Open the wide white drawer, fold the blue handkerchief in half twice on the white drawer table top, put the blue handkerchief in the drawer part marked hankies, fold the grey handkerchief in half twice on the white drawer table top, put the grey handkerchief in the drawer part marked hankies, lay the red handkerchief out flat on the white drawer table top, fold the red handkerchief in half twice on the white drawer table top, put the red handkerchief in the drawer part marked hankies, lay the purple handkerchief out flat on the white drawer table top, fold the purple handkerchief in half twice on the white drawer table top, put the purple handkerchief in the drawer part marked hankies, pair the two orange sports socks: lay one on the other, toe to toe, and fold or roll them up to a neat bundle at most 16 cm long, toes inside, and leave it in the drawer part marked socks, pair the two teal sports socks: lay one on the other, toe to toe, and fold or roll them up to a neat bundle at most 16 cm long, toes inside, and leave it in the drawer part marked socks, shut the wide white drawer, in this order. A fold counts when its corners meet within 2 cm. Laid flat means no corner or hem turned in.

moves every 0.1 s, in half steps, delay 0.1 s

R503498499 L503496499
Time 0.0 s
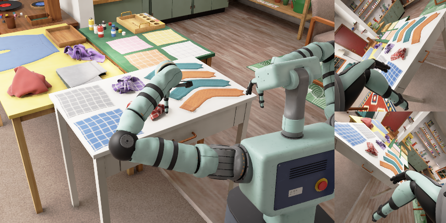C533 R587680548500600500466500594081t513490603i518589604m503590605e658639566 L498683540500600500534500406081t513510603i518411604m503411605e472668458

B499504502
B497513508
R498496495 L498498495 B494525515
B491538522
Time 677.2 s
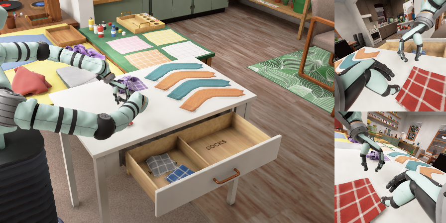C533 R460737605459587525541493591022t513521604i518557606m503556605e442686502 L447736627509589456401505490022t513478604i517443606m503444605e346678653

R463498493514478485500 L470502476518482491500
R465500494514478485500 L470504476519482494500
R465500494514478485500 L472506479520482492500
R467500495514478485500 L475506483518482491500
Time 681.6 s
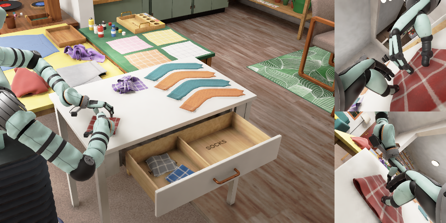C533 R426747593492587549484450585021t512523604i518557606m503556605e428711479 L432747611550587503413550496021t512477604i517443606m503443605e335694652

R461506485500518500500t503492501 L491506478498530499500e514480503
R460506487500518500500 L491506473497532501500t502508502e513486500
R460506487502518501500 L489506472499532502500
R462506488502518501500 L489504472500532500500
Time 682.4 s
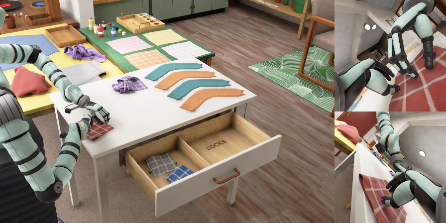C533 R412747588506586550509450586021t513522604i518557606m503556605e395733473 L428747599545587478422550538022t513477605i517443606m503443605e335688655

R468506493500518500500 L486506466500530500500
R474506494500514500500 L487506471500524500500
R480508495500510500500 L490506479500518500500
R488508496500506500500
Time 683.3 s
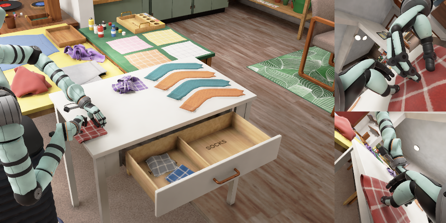C533 R407747587512586549519450584021t513523605i518557606m503556605e380737474 L426747593540587471431550552022t513478604i517443606m503443605e336689654

R498476499 L498474495
R496472498t499503500 L497470496t499496500
R495472497t498507499 L497468496t498492499
R496474498 L497472496
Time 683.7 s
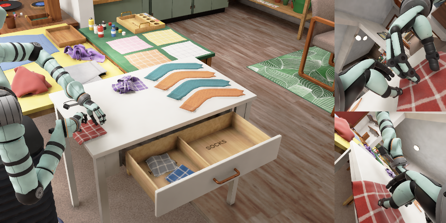C533 R407742587512586549519450584029t514515606i518557606m503556605e380737475 L426742593540587470431550552030t514486605i517443606m503443605e337684656

R498486499 L497484496
R498496499
Rt500501500 Lt500499500
R497502496
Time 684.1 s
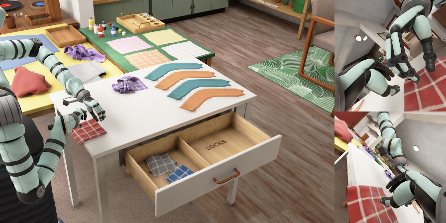C533 R407738587512586549519450584023t513521605i518557606m503556605e381737477 L426738593540587470431550552023t513479604i517443606m503443605e337680656

hold
hold
L498498495
R496504498
hold
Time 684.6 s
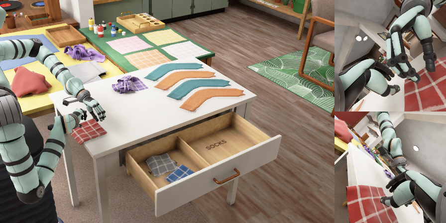C533 R407738587512586549519450584022t513521605i518557606m503556605e381737477 L426738593540587470431550552023t513479604i517443606m503443605e337680656

hold
hold
R497500483507500499500t500495500i500505500m500506501 L491494513500494500500
R499498466513498497500t500490500i500511500m500511501 L485488535499486502500
R501498453521498495500t500486500i500514500m500514500 L479482552501478503500
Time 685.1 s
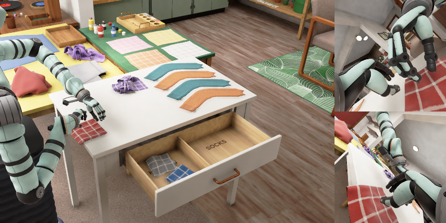C533 R407738584512585552519447582027t513519605i518559606m503559605e380736471 L425737596541587471429550549023t513478604i517443606m503443605e334678658

R502500447525498495500 L474478561503472504500
R500502446528498494500 L474478565503470504500e474462516
R496504449528500494500 L477480564501470503500e479466512
R495510451522500496500 L478482563500472504500e478470509
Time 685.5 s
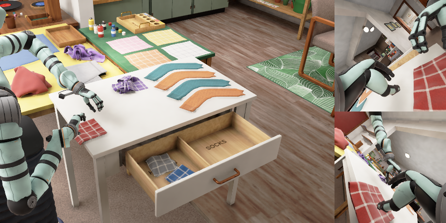C533 R407737574515573567515432572051t513507605i518571606m503571605e379731454 L420732610544588481419548534023t513478604i517443606m503443605e326669663

R494516454515498496500 L477482560502474505500e481472506
R492526462510500498500 L479482556503476504500e481474506
R492532471507500499500 L479482555501476503500e485478504
R492534485 L480484553501476503500e487478503
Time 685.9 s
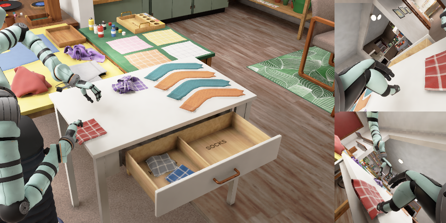C533 R406740566516566573514425564052t513507605i518571606m503571605e378726446 L416729622544589489413545519023t513478604i517443606m503443605e320663664

R496534496 L479484550501478503500
R499536502 L479484550501478503500
R500536504 L481486547503478504500
R500530504 L486490533501484503500
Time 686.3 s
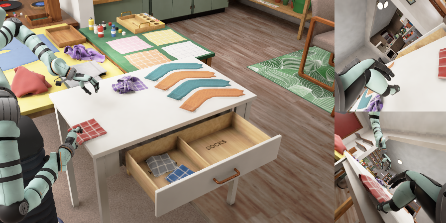C533 R406747565516565575514424563052t513507605i518571606m503571605e379725445 L412725634543590497410544504023t513478604i517443606m503443605e313657665

R498522504 L491492522502490501500
R497512501 L495498511502494501500
hold
hold
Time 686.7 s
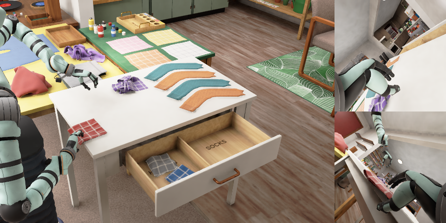C533 R406752566516565575514424563052t513507605i518571606m503571605e380726447 L410723640542591502409542496023t513478604i517443606m503443605e311655665

L497500496
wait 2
R502504510501500498500
R504504522
R505502527
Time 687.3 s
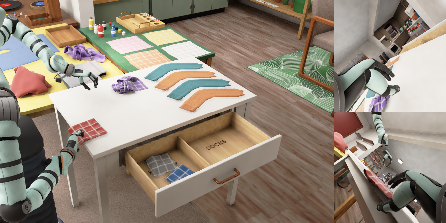C533 R406752567516564575513424563052t513507605i518571606m503571605e380727448 L410723640542591502409542496023t513478604i517443606m503443605e311655665

R504502524502500501500
R503502513
R499500502
hold
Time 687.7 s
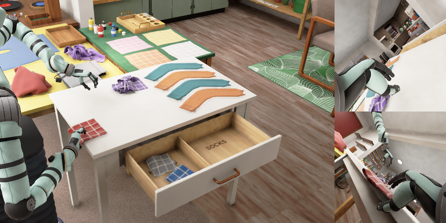C533 R408752572516564575513423562052t513507605i518571606m503571605e381729453 L410723640542591502409542496023t513478604i517443606m503443605e311655665

hold
R497500496t500502500i500498500m500497500
R498500495t500504500i500496500m500495500
R496500494m500495500
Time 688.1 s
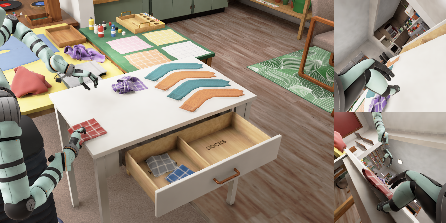C533 R408752572516564575513423562050t513507605i518571606m503570605e381729452 L410723640542591502409542496023t513478604i517443606m503443605e311655665

R496498494t500504500i500496500m500495500
R497498492t500504500i500495500m500495500
R497500492t500504500i500495500m500495500
R496500494t500504500i500494500m500495500
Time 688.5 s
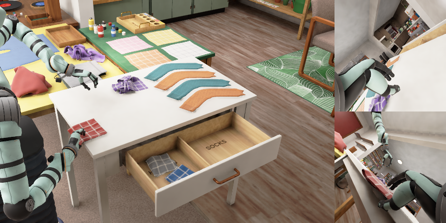C533 R407751571516564575513423562039t513512605i518565606m503564605e381729451 L410723640542591502409542496023t513478604i517443606m503443605e311655665

R496498494t500504500i500494500m500495500
R497498492t500505500i500494500m500495500
R497500492498500499500t500505500i500494500m500495500
R496500494t500505500i500494500m500495500
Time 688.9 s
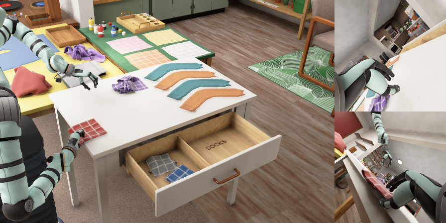C533 R407751570516564575513423563028t513517605i518558606m503557605e381728450 L410723640542591502409542496023t513478604i517443606m503443605e311655665

R496500494t500506500i500494500m500495500
R496500494t500506500i500494500m500495500
R496500494t500506500i500494500m500495500
R496498494t500506500i500493500m500495500
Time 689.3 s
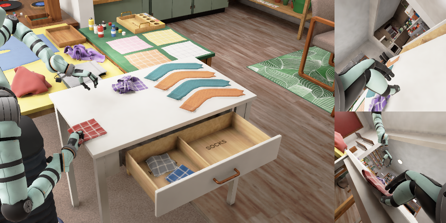C533 R407750569516564575513424563015t513524605i518551606m503551605e380728449 L410723640542591502409542496023t513478604i517443606m503443605e311655665

R496498494t500506500i500493500m500495500
R498500495t500506500i500493499m500495500
Rt500506500i500492498m500495500
Rt500507499m500494500
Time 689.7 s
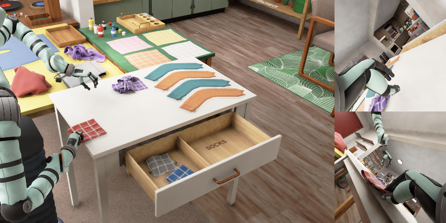C533 R407750568516564575513424563002t513529605i518543606m503545606e380727448 L410723640542591502409542496023t513478604i517443606m503443605e311655665

Rt500508499m500494499
Rt500504499i500497499m500493499
Rt500512496i499493497m501496497
Rt501519494i498489495m501493496
Rt502524491i498486494m501492495
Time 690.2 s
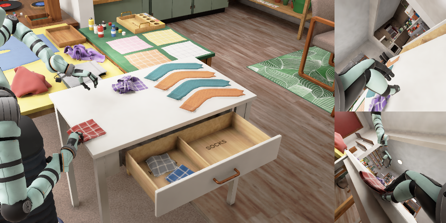C533 R407750568516564575513423563001t513529606i518541605m503544607e380727448 L410723640542591502409542496023t513478604i517443606m503443605e311655665

hold
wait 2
R498496499497500501500
R500488500495500502500
R501478503492500503500
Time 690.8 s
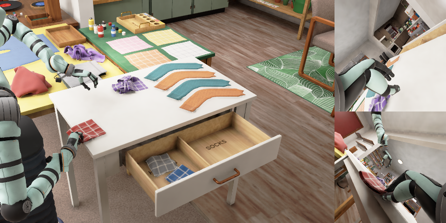C533 R407749568516565574513424564000t512530606i516541605m503544606e380727448 L410723640542591502409542496023t513478604i517443606m503443605e311655665

R503470504490500502500
R503464504490500502500
R504462506487500503500
R506462510485500504500
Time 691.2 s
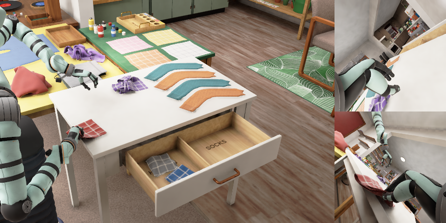C533 R408743569515570569515429569000t512529606i516541605m503543606e380728449 L410723640542591502409542496023t513478604i517443606m503443605e311655665

R507460513482502504500
R506456514479502505500
R509454513478502504500
R509454513478500504500
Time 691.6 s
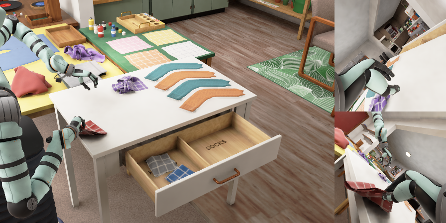C533 R410734572513580559518440578000t512529606i516541605m503543606e383731456 L410723640542591502409542496023t513478604i517443606m503443605e311655665

R510454512478500504500
R513454511478502504500
R513452509478504504500
R514452507477504506500
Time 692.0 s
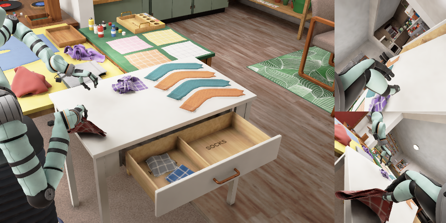C533 R412724574510589545521454586000t512529606i516541605m503543606e395732469 L410723640542591502409542496023t513478604i517443606m503443605e311655665

R514450507475504505500
R516448508475504505500
R519450507475506505500e579450580
R520454505475506505500
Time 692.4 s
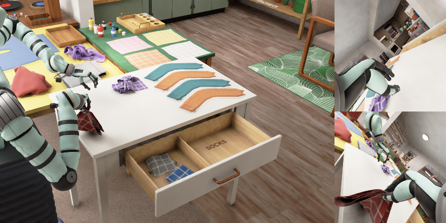C533 R416713576507596529525471592000t512529606i516541605m503543606e412725485 L410723640542591502409542496023t513478604i517443606m503443605e311655665

R520458505477506506500
R524460501482510504500
R527466495487514504500
R529470486491516504500
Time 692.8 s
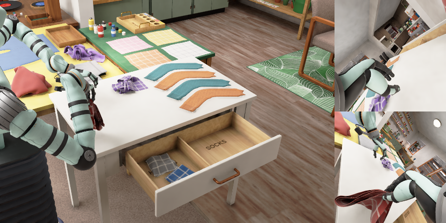C533 R421704577504599512531487594000t512529606i516541605m503543606e427712496 L410723640542591502409542496023t513478604i517443606m503443605e310655665

R536472478491516504500e526464502
R541476471489516504500e523468494
R542480470489516504500e521470488
R536484473492512503500
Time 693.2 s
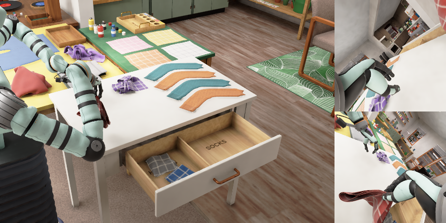C533 R431698572501600503544497590000t512529606i516541605m503543606e436700493 L410723640542591502409542496023t513478604i517443606m503443605e310655665

R523490480495508502500
R510494489
hold
hold
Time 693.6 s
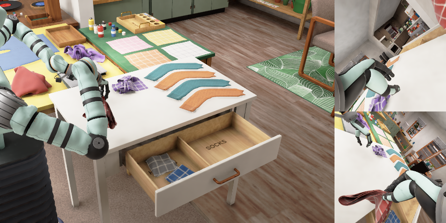C533 R436696569500600500548500587000t512529606i516541605m503543606e438697491 L410723640542591502409542496023t513478604i517443606m503443605e310655665

hold
hold
hold
hold
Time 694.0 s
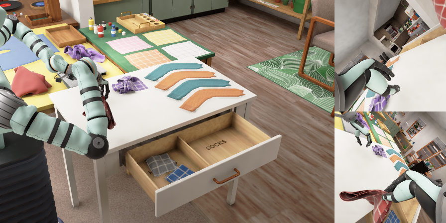C533 R436696569500600500548500587000t512529606i516541605m503543606e438697491 L410723640542591502409542496023t513478604i517443606m503443605e310655665

hold
R497498496
R497496496
hold
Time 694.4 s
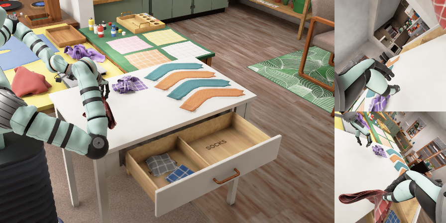C533 R436696569500600500548500587000t512529606i516541605m503543606e438697491 L410723640542591502409542496023t513478604i517443606m503443605e310655665

hold
hold
hold
hold
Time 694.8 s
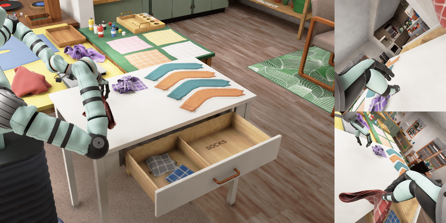C533 R436696569500600500548500587000t512529606i516541605m503543606e438696491 L410723640542591502409542496023t513478604i517443606m503443605e310655665

hold
hold
hold
hold
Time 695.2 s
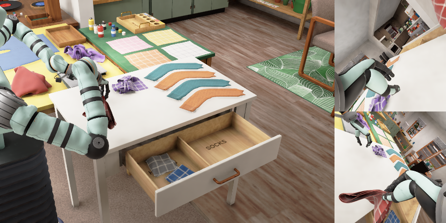C533 R436696569500600500548500587000t512529606i516541605m503543606e438696491 L410723640542591502409542496023t513478604i517443606m503443605e310655665

hold
hold
hold
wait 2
R510498489
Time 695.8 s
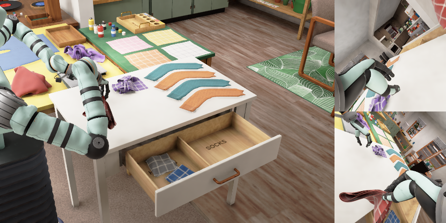C533 R436696569500600500548500587000t512529606i516541605m503543606e438696491 L410723640542591502409542496023t513478604i517443606m503443605e310655665

R527498482
R542500474503500499500e485528495
R551502470e480532495
R555502470503502499500e484528496
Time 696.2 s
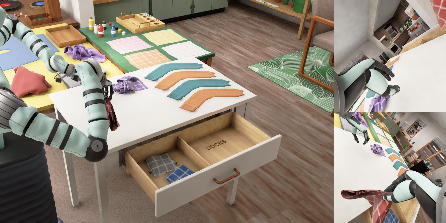C533 R442695566500600500548500588000t512529606i516541605m503543606e437698487 L410723640542591502409542496023t513478604i517443606m503443605e310655665

R556502472e487522503
R555504474501500498500
R555504478502500496500
R554504482
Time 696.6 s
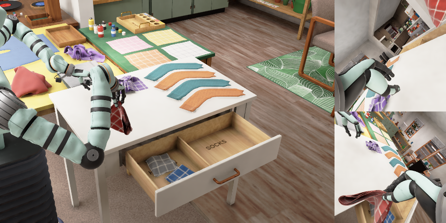C533 R455696560500600502549498587000t512529606i516541605m503543606e435702483 L410723640542591502409542496023t513478604i517443606m503443605e310655665

R555504485
R555506489504502497500e496510531
R554508491e495512538
R555510494504500497500
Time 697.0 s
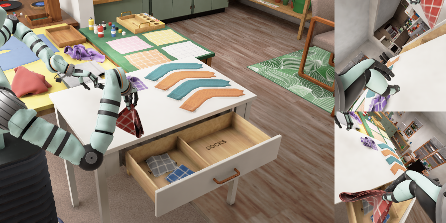C533 R468698557501600503549497587000t512529606i516541605m503543606e434704484 L410723640542591502409542496023t513478604i517443606m503443605e310655665

R555512496504500496500
R557516497504500496500
R559520498504500496500
R558522500504502496500
